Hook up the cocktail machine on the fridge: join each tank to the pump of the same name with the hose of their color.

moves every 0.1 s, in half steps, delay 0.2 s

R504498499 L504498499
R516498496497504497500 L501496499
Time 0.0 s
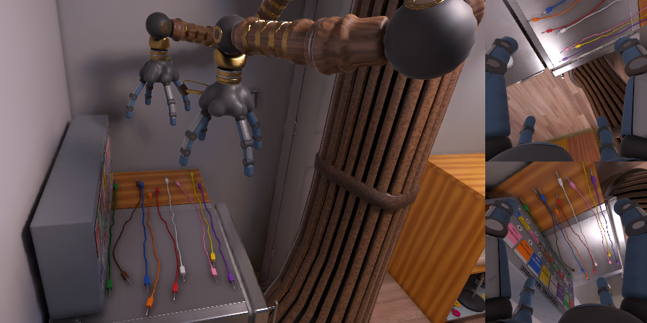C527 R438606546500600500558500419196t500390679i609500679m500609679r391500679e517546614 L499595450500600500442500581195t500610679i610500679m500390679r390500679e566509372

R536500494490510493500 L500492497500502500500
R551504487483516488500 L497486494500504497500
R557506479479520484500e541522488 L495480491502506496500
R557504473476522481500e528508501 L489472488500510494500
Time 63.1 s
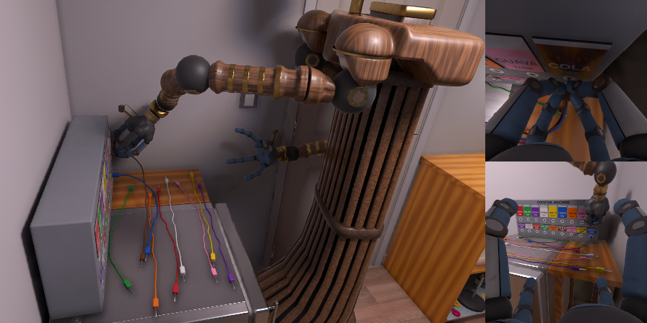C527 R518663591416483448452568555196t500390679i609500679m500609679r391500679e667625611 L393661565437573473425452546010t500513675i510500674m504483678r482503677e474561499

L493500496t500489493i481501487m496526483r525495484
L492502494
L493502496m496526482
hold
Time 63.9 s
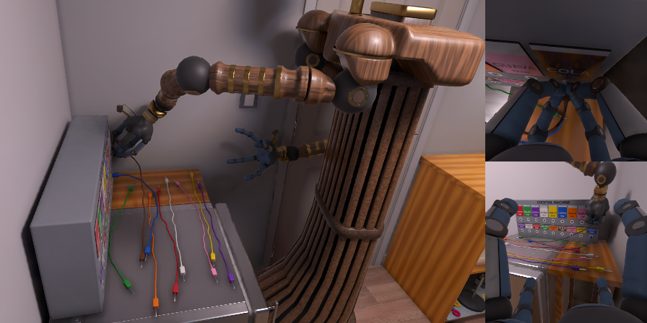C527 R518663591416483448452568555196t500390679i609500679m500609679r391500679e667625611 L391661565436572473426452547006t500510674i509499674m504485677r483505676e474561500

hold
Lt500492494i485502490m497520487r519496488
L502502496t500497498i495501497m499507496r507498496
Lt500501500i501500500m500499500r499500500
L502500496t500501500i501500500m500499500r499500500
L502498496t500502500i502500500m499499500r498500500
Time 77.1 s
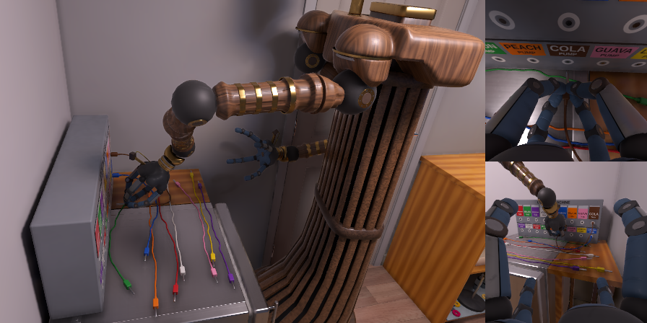C527 R518663590416483448452568555196t500390679i609500679m500609679r391500679e667625611 L417684515436573478428452551008t500512676i511500675m505484678r484505678e480566452

L478492494503494486500
L476494495503496489500
L480498494503498494500
L487504495
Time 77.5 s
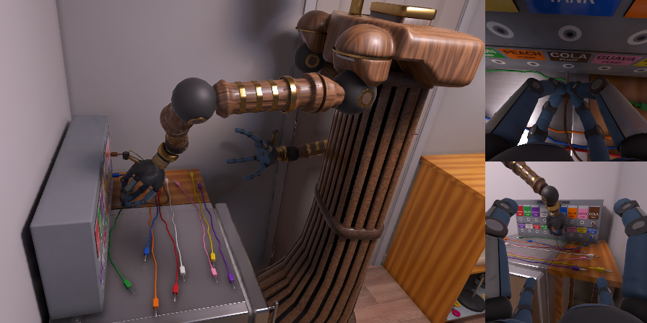C527 R518663590416483448452568555196t500390679i609500679m500609679r391500679e667625611 L414683514440577477425456548008t500512676i511500675m505484678r484505678e480564452

L492508497498500504500
L494508497496500510500
L494504497495500515500
L493502498497500514500
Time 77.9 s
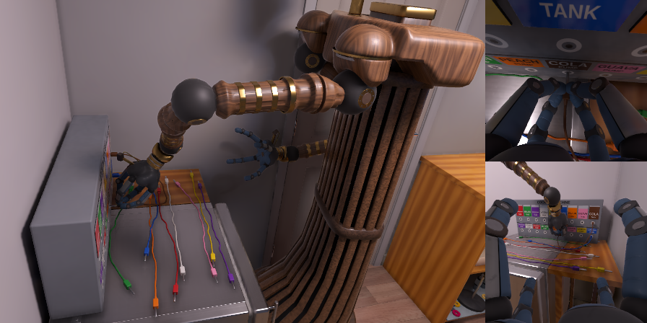C527 R518663590416483448452568555196t500390679i609500679m500609679r391500679e667625611 L410684513441577477424456548008t500512676i511500675m505484678r484504678e480565452

L494500500498500510500e503522497
L496500498498500507500
hold
L499498499
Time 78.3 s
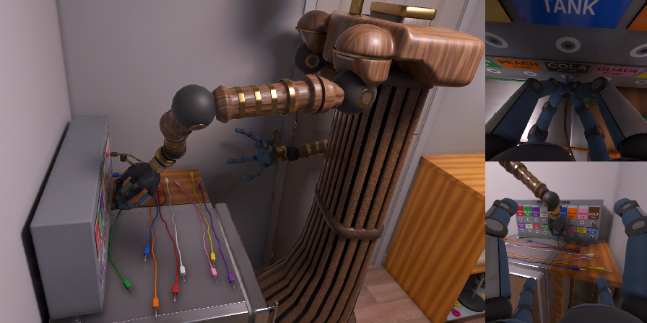C527 R518663590416483448452568555196t500390679i609500679m500609679r391500679e667625611 L409685513435572476428451548008t500511676i511500675m505484678r484504678e480569453

hold
L497498497t500495498i493500496m495513493r513496493
L497500497t500489494i484500490m495522487r522496487
L496502496t500485490i478501485m496528481r528496481
L493502496
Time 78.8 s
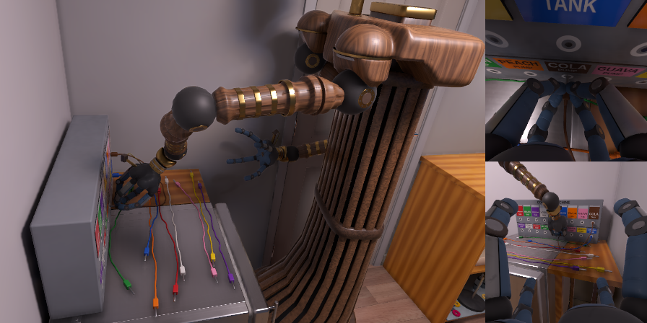C527 R518663590416483448452568555196t500390679i609500679m500609679r391500679e667625611 L409685513434571475428450549007t500511676i511499675m504484678r484504678e480570453

L490502496
L487504495
L489504494r527495482
L493502496
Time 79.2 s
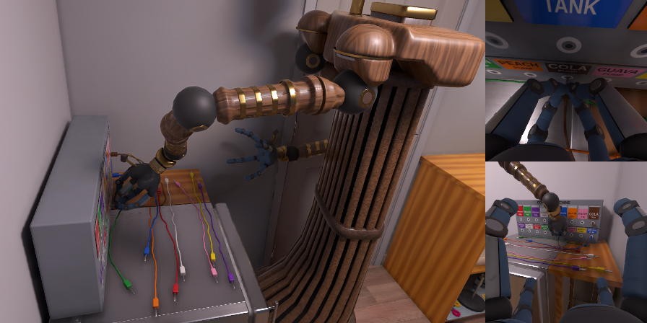C527 R518663590416483448452568555196t500390679i609500679m500609679r391500679e667625611 L408685512434571475429450549005t500509675i510499675m505485678r485505677e480570453

hold
hold
hold
L500504497t500493496i489501493m498515491r514497492
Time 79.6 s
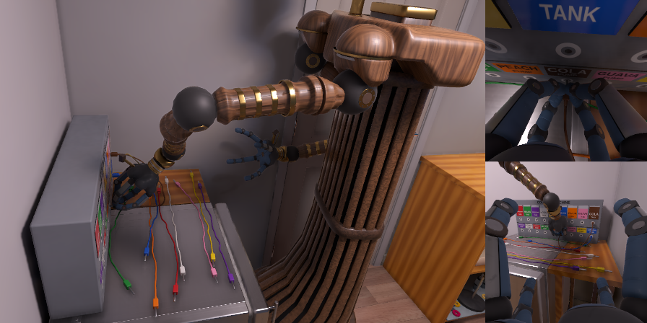C527 R518663590416483448452568555196t500390679i609500679m500609679r391500679e667625611 L407685512433570475429450549005t500509675i510499675m504484678r485505677e480570453

Lt500500501i499500500m500501500r501500500
L500502497t500501500i501500500m500499500r499500500
L497500497t500501500i502500500m500499500r499500500
L499498499t500502499i502500499m499498499r498499499
L504498499t500499499i499500499m499502499r501499499
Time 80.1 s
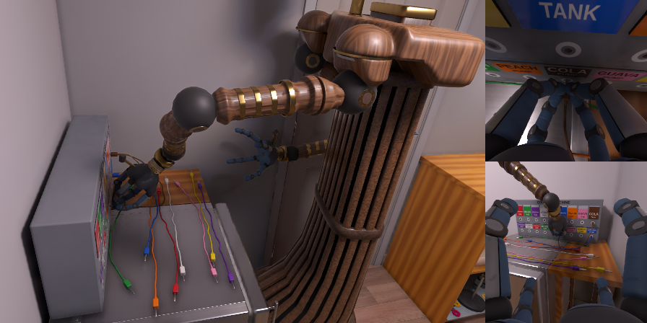C527 R518663590416483448452568555196t500390679i609500679m500609679r391500679e667625611 L407685512434570475429450549008t500510676i511498676m505483679r483505678e480570453

L520504503498504504500t500505500i504500500m499496499r496499500
L537510509497508508500t500504504i505502504m495501501r497495502e509530486
L548512513497510511500t500506503i503502504m495503501e512540483
L548512513497510511500t500504502i501501503m497503501r498497501e506526494
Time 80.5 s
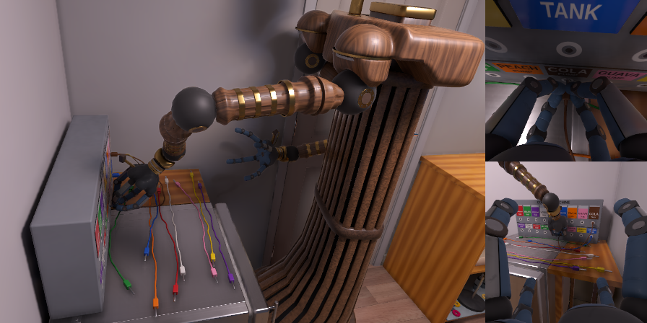C527 R518663590416483448452568555196t500390679i609500679m500609679r391500679e667625611 L408686512433570476430449550011t500512675i513498675m505482678r482505677e480570453

L531508509498506507500t500497499i501500500m499501499r501499499
L513502505t500496498i499500498m500501498r504500498
L503500500t500496499i499500499m500501499
L499500499t500498501i497500501m500502501r504500501
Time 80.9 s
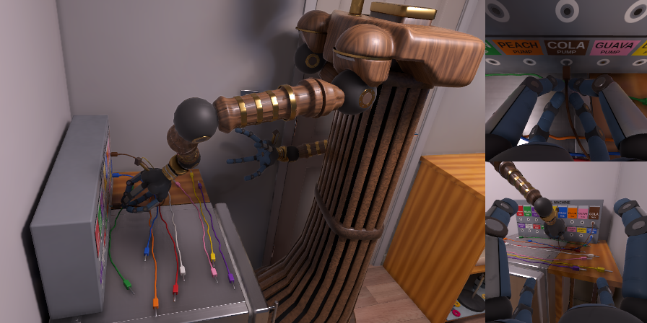C527 R518663590416483448452568555196t500390679i609500679m500609679r391500679e667625611 L416688514426564479437445555016t500519679i517500679m500483679r479500679e482576451

L492498497t500499501
L485498495r503500501
L482498495t500497499i497500499m500503499r503500499e503504494
L479498492t500502501i500501500m500501500r502500500e507514487
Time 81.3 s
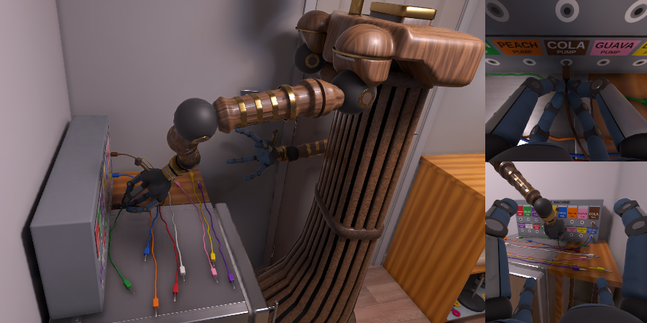C527 R518663590416483448452568555196t500390679i609500679m500609679r391500679e667625611 L415688514426564479437445555011t500515679i515500679m500485679r483500679e482576451

L473498489e509518486
L468498486t500506503i502504501e509516486
L464498485t500508505e504508493
L462500483t500510506i505506503e502500496
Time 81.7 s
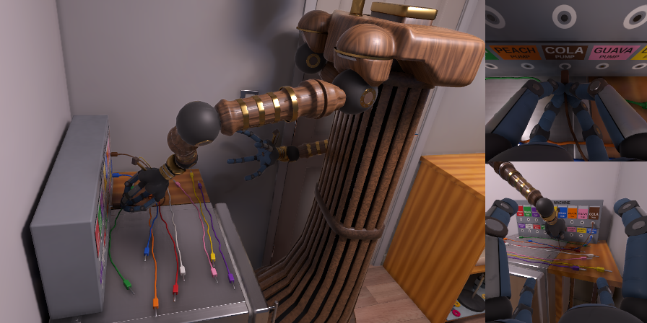C527 R518663590416483448452568555196t500390679i609500679m500609679r391500679e667625611 L414688514427565479437446555005t500509676i512496678m500485679r485500679e483578449

L473500489t500511507i505507504m501503499e502500496
Lt500514507i506508504
Lt500515508i507509504m501503498
Lt500517508i508510504m501504498
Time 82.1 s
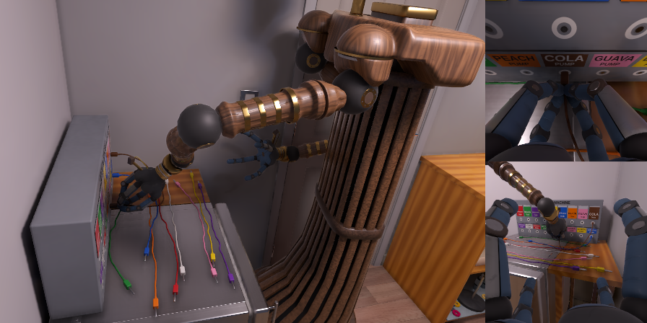C527 R518663590416483448452568555196t500390679i609500679m500609679r391500679e667625611 L410687514427565479436446555003t500507674i511494676m499484680r485500680e483579448

L478502488t500521509i511511505m501501498r498500499
L497502494t500529509i519511505m501494498r493500499
L516502499t500534509i526512505m501488498r489500500
L520500503t500534507i526510503m500489500
L522496506t500504499i522507504m500493502
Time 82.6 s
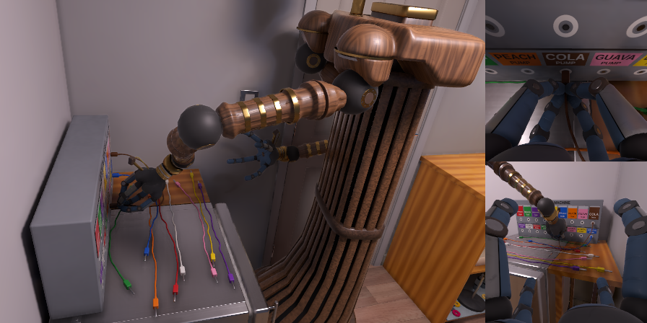C527 R518663590416483448452568555196t500390679i609500679m500609679r391500679e667625611 L412687513427565479436446555010t500513676i514499677m500484678r483500679e484580447

L525488506499494501500t500488496i500496500
L527482508498488504500t500485496i491492498
L534480509498480507500i489493498
L544476511497474508500
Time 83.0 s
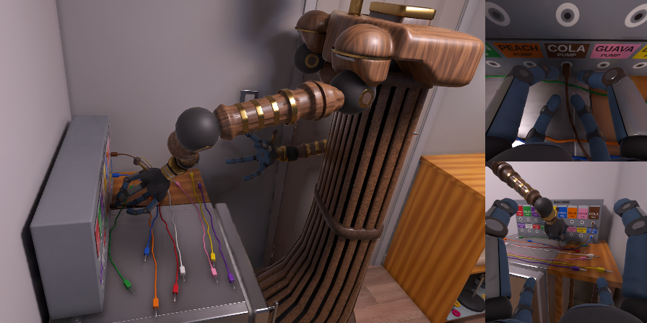C527 R517663590416483448452568555196t500390679i609500679m500609679r391500679e667625611 L415687514426564478436445555046t500539682i538508681m500473679r474500679e483581448

L554476510494470508500
L561476506494466508500t500499500
L562478502494464508500
L562482496493464507500
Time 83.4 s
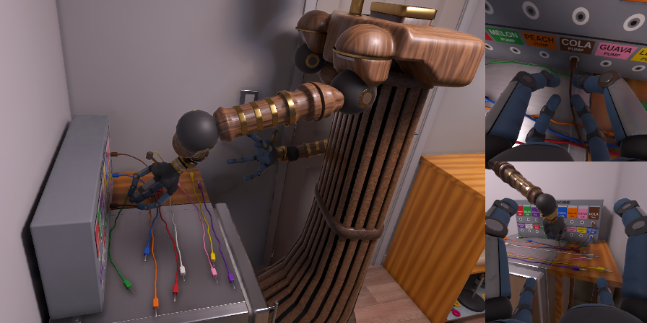C527 R518663590416483448452568555196t500390679i609500679m500609679r391500679e667625611 L425682516429559463430443543035t500527679i527500679m500473679r474500679e482585454

L560484487494464506500
L559484480496464504500e498516530
L555486470496464501500e479466539
L549486462497464500500t500502500i502500500m500498500r497500500e472438537
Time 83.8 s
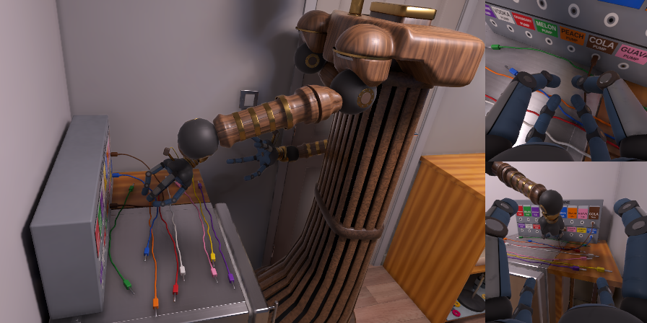C527 R518663590416483448452568555196t500390679i609500679m500609679r391500679e667625611 L438677514438555443424440525034t500527679i527500679m500473679r474500679e483594460

L539488454500462497500t500508500i508500500m500492500r492500500e483450517
L530490447503462497500t500513500i513500500m500487500r487500500e493464493
L517492440504462496500t500511500r488500500e496462482
L505494435507464496500i507500500m500493500e495448480
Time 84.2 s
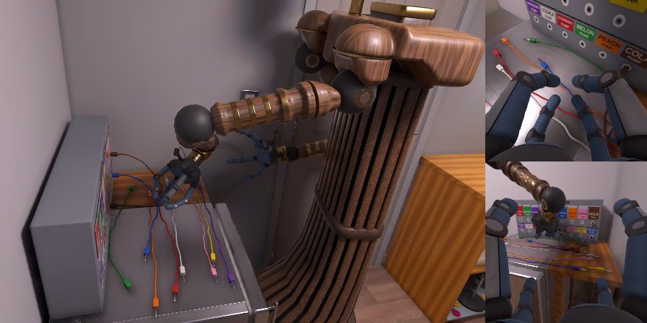C527 R518663590416483448452568555196t500390679i609500679m500609679r391500679e667625611 L449675505455554429420440505039t500530679i529500679m500471679r471500679e479584466

L493496435510464496500e496442476
L483498436510464496500e499450476
L473504440513464496500e507474466
L469510444514464498500e512496458
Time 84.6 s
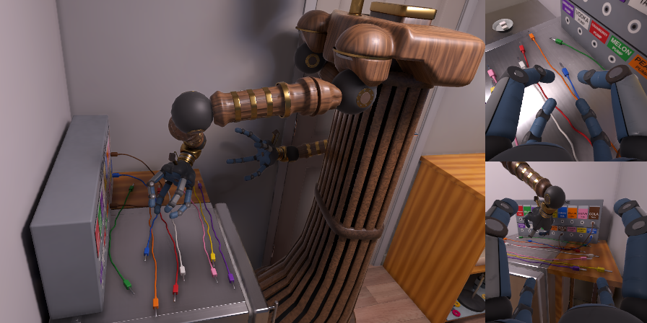C527 R518663590416483448452568555196t500390679i609500679m500609679r391500679e667625611 L451674491476558422421442481061t500540679i540500679m500460679r459500679e478574461

L469516450513468499500
L474518458513472499500
L485518473510480502500
L495514486507488502500
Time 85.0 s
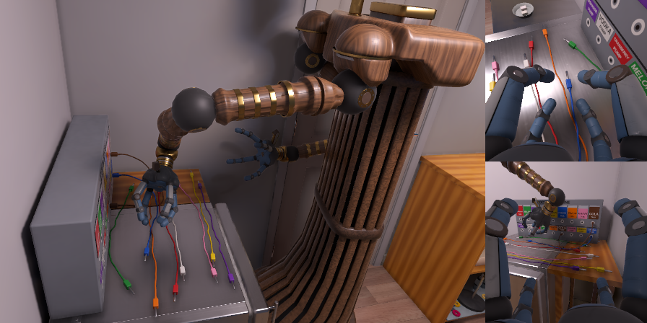C527 R518663590416483448452568555196t500390679i609500679m500609679r391500679e667625611 L445677479498566425428447455061t500540679i540500679m500460679r459500679e480572453

L500508494503494500500
hold
hold
hold
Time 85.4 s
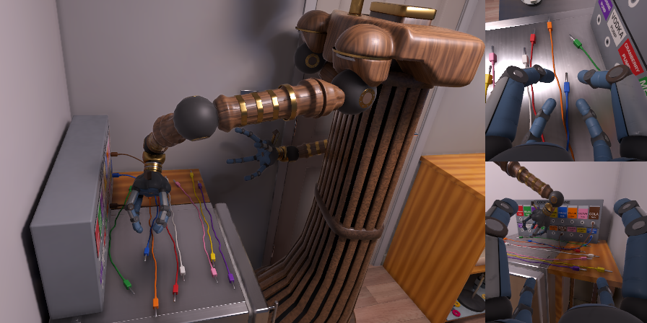C527 R518663590416483448452568555196t500390679i609500679m500609679r391500679e667625611 L443680475507570429434450444061t500540679i540500679m500460679r459500679e482575450

L502504484499494501500t500495500i495500500m500505500r506500500
L502512470499488501500
L504524463500482500500t500495500i495500500m500505500r506500500
L504534463501480501500t500495500i495500500m500506500r506500500
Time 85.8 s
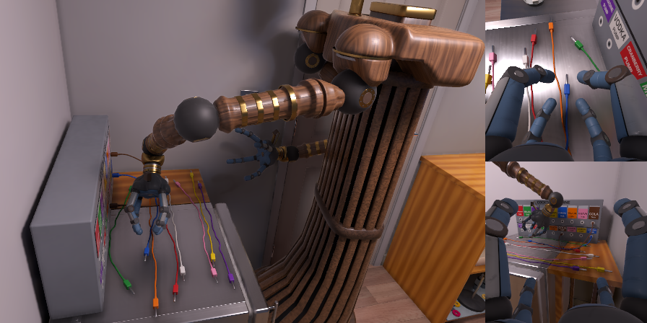C527 R518663590416483448452568555196t500390679i609500679m500609679r391500679e667625611 L443681473509569428436449442056t500538679i538500679m500462679r461500679e482575449

L503540475501488501500t500497499i496500498m500504498r505500498
L502540490500496500500t500494498i491500497m500509497r509500497e501522510
L490526498t500499500i499500500m500501500r502500500
L480508499t500497499i497500499m500504499r504500499
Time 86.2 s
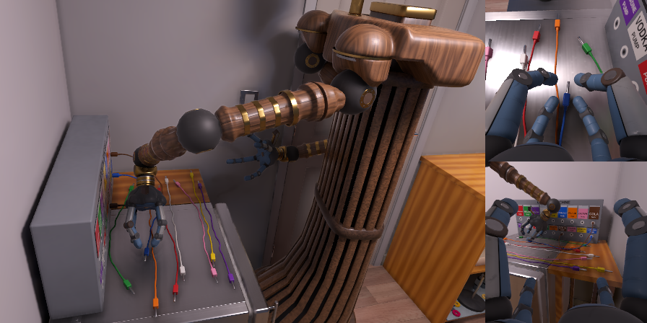C527 R518663590416483448452568555196t500390679i609500679m500609679r391500679e667625611 L444689466517570430443449435044t500532678i532500678m500468678r469500678e484581446

L476498498t500501501i502500502m500498502r497500501
L476498498t500501501
L486498500
Lm499499500
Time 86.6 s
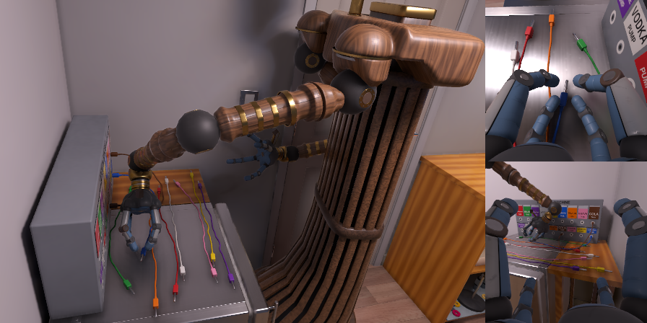C527 R518663590416483448452568555196t500390679i609500679m500609679r391500679e667625611 L439692466517569430443449435041t500530678i530500678m500470678r471500678e483583450

L506504503m499499500
L510512507t500497500i497500500m499503500r502500501
L507514507t500491500i491500500m499508501r507500501
L501510504t500488500i487500500m500512500r512500500
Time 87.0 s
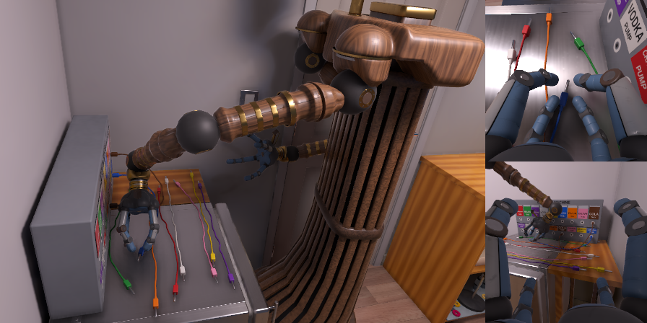C527 R518663590416483448452568555196t500390679i609500679m500609679r391500679e667625611 L439693466517570430443449435042t500531679i531500679m500470679r469500678e483584451

L501508504t500488500i487500500m500513500r513500500
L501506504t500497499i495500498m500505498r506500498
L501502504t500494497i490500495m499511495r511499495
L501502501t500491496i488500494m497514493r514498493
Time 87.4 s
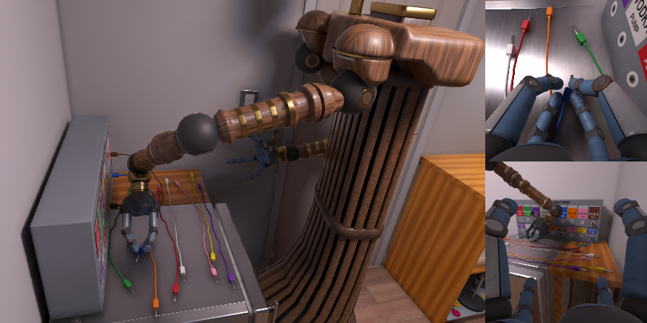C527 R518663590416483448452568555196t500390679i609500679m500609679r391500679e667625611 L439695467517570430443449435018t500518679i519500680m502480680r479502680e483586452

L501500501
Lm496511495
L501490501
L501482504
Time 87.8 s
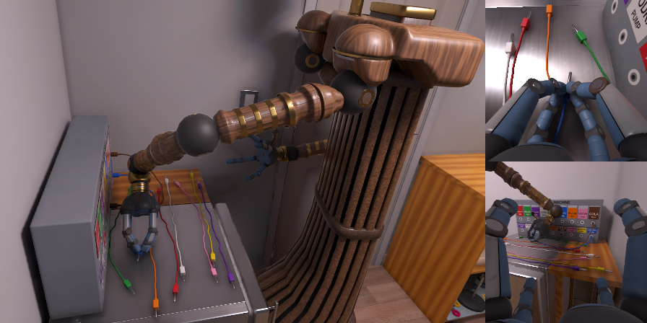C527 R518663590416483448452568555196t500390679i609500679m500609679r391500679e667625611 L439696468517570430443449435008t500512676i511500676m504484678r483505678e483587453

L500472506
L500464508
L501458510e493474501
L501456510e493470501
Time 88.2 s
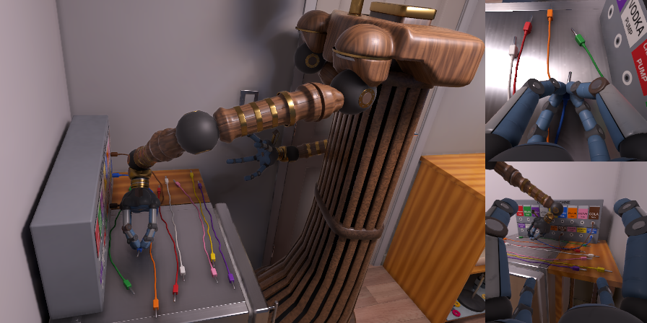C527 R518663590416483448452568555196t500390679i609500679m500609679r391500679e667625611 L438691469517570430443449435008t500512676i511500676m504484678r483505678e483585452

L500464508
L501476504500498500500
L501488501
hold
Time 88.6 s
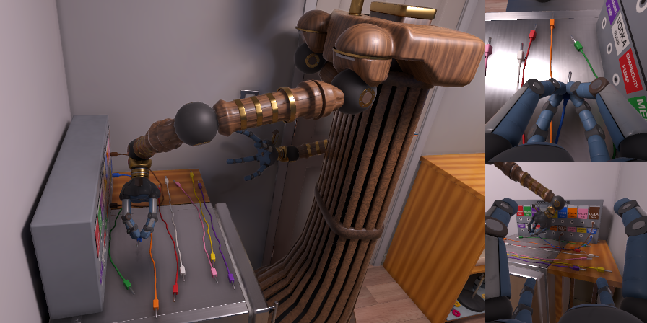C527 R518663590416483448452568555196t500390679i609500679m500609679r391500679e667625611 L438684471517570430443449435008t500512676i511500676m504484678r483505678e482579451

hold
L503490506500506500500
L501482513500514500500
L499476525500522500500
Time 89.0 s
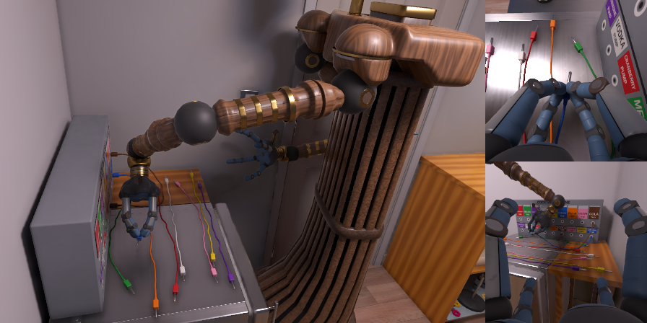C527 R518663590416483448452568555196t500390679i609500679m500609679r391500679e667625611 L438682471517570430443449435008t500512676i511500676m504484678r483505678e482578451

L498474538500530500500
L497474547500534500500
L496474551501536499500e490466518
L494474552501538499500
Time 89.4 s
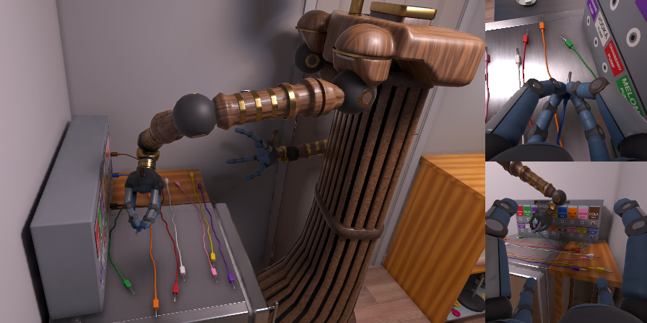C527 R518663590416483448452568555196t500390679i609500679m500609679r391500679e667625611 L437677477503570429432449447008t500512676i511500676m504484678r483505678e481574452

L494474552501538499500
L496474551501538499500
L494476549501538499500
L493476551501536499500
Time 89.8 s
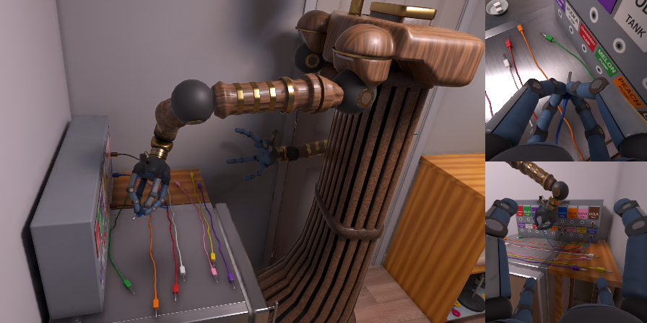C527 R518663590416483448452568555196t500390679i609500679m500609679r391500679e667625611 L435672489483571431419451469008t500512676i511500676m504484678r483505678e479566456

L493476551501536499500e494466517
L489476549503538500500
L487476548503538500500
L486476546501538499500
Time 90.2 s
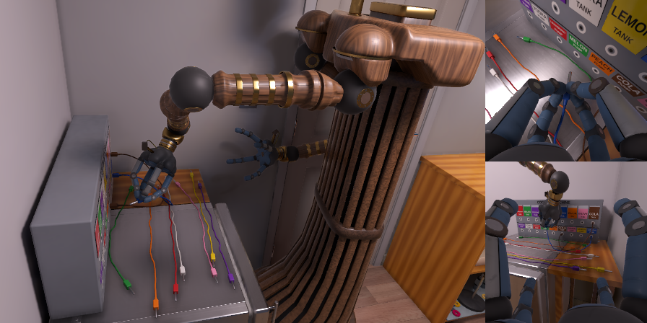C527 R518663590416483448452568555196t500390679i609500679m500609679r391500679e667625611 L432667501465571439413452493008t500512676i511500676m504484678r483505678e477560459

L482476545501538499500
L471478539501538499500
L465480530501538499500
L459484514500536500500e507466485
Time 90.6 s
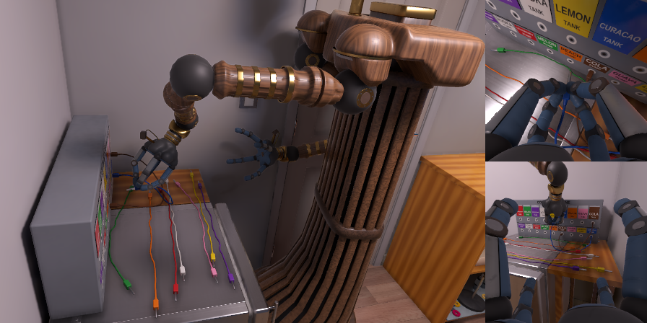C527 R518663590416483448452568555196t500390679i609500679m500609679r391500679e667625611 L427662512450572453414452519008t500512676i510500676m504484678r483505678e477553460

L459492500500532500500
L469496494501522499500
L482498492501514499500
L492498494501508501500
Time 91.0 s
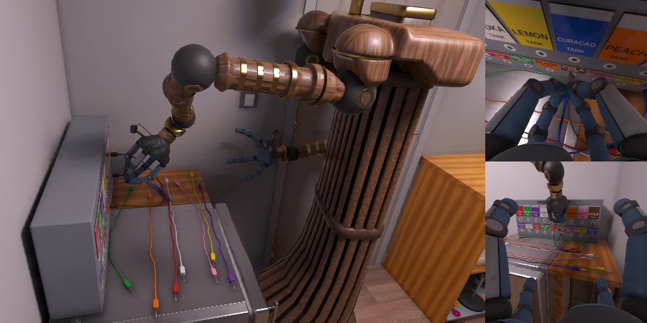C527 R518663590416483448452568555196t500390679i609500679m500609679r391500679e667625611 L418659515440573466421453540008t500512676i510500676m504484678r483505678e478546458

hold
hold
hold
L492494497503498489500
